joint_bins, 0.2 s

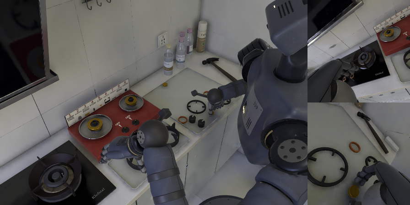R joints -47 34 4 129 -4 -101 126, 155 -432 30, 0 0 -100, -31 -95 0, 38, tips 15 20 124, 23 73 125, 6 73 126, -10 40 66, -21 39 59. L joints 63 46 -46 123 61 -91 38, 494 150 365, 0 0 -100, -91 41 0, 96, tips 15 12 123, 21 -106 124, 4 -106 125, -13 -107 122, -28 -104 102. Torso joints 804. Base. Camera 357 603 1026, 8 -73 -67, -100 -8 -3

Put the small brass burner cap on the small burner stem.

130 127 126 123 128 131 127 101 128 128 128 128 128 128 128 128 128 128 128 128 128 128 128 128 128 128 128 128 128 128 255 128 128 128 128 128 128 128 128 128 128 128 128 128 128 128 128 128 128 128
